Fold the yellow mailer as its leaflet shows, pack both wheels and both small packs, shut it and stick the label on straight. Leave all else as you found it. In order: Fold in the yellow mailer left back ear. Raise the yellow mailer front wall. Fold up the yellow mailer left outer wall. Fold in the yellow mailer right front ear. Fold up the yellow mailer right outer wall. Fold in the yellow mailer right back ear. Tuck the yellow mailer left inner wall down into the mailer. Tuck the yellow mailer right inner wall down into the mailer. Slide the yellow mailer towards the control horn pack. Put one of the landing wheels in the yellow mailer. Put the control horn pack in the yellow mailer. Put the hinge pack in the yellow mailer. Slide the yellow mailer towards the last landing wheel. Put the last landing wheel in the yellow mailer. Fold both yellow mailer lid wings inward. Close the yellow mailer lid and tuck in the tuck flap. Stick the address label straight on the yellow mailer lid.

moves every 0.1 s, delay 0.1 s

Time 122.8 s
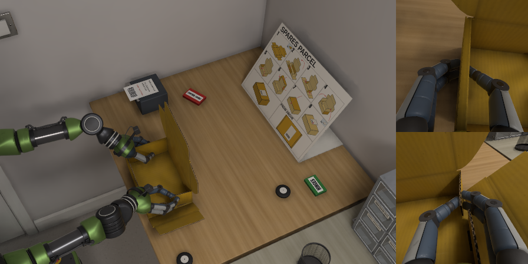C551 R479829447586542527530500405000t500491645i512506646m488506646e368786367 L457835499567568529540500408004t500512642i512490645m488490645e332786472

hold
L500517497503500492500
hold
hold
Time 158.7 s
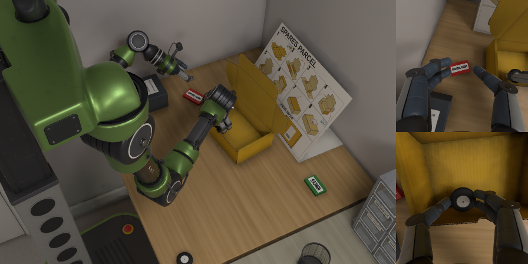C551 R518830526517598510555499417041t500471644i512529646m488530646e471782432 L489803564556574537556500417039t500529645i512473647m488472647e393786497

R500521499
hold
hold
hold
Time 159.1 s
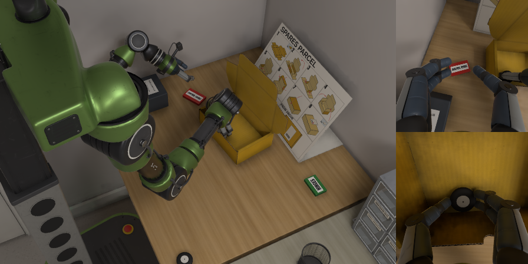C551 R518836526510599506555500417041t500471644i512529646m488530646e475780436 L489802564556574537556500417039t500529645i512473647m488472647e393786497

hold
hold
R500500500
hold
hold
hold
R500499499500500500500
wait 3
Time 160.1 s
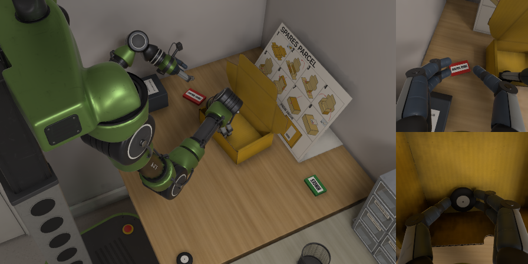C551 R519837526509599505555499417041t500471644i512529646m488530646e475780436 L489803564556574537556500417039t500529645i512473647m488472647e393786497

R499501499t500512498i500489498m500489498 Lt500505500i500494500m500494500
R498502498501500500500t500503499i500497499m500497499 Lt500514500i500486500m500486500
Rt500499500i500501500m500501500 Lt500521500i500478500m500479500
R498498498502500499500t500498500i500502500m500502500 Lt500526500i500474500m500474500
R498480498504500494500t500498500i500504500m500504501 Lt500523500i500477499m500477499
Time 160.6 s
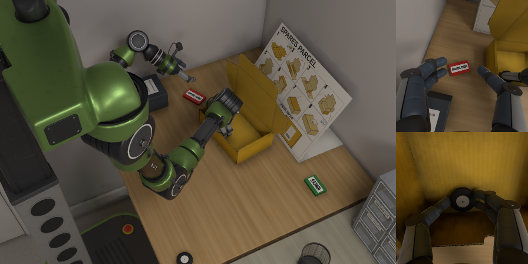C551 R518837526510599506555500417043t500469645i512530646m488530646e475780436 L489802564556574537556500417063t500541645i512461647m488461647e393786497

R498459496508500488500t500496500i500505500m500505501 Li500485499m500485499
R500440491511500483500t500491500i500509500m500509500 L501500497
R504435483513500481500m500507500 L504501495499499502500i500497500m500497500
R516444465512500482500t500494501 L510505490496497505500
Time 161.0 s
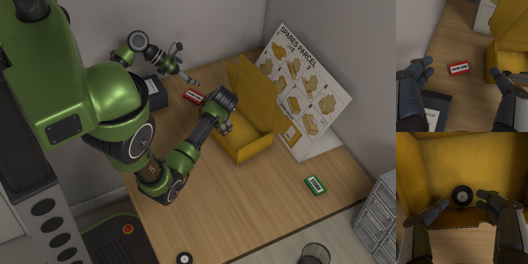C551 R518827525519597513555500417053t500465645i512535646m488535647e471782431 L489803564556574537556500417108t500563645i512438646m488439646e393786497

R528458448511500484500 L517508487494495508500
R539472433509500486500 L522511484492493510500
R544480425508500487500 L525512482491493511500
R546483421508500487500 L525513480491493511500
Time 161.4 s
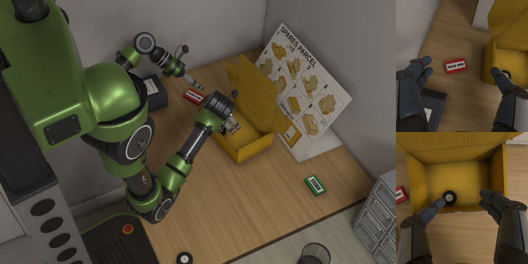C551 R526812512536590525556500417064t500459646i512540646m488540646e464785418 L493805561549580535559499419110t500564645i512437646m488437647e395786499

R546485420508501487500 L525513480490493511500
R546485420508501487500 L524514481490492512500
R544486423507501488500 L521516487489491513500
R538488434506500490500 L509525507485489517500
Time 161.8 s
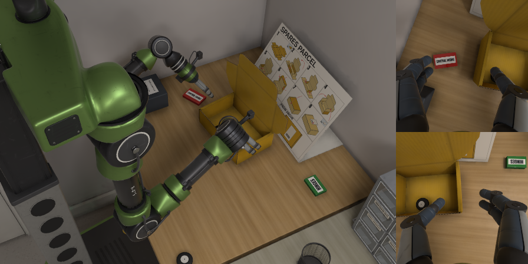C551 R541806488548581533556501417064t500459646i512540646m488540646e456786408 L501810555535589530566499425110t500564645i512437646m488437647e402786504

R530491449504500492500 L494535530481487520500
R519494469 L482545546480486520500
R509497485 L477549548482488518500
L480540535488492512500
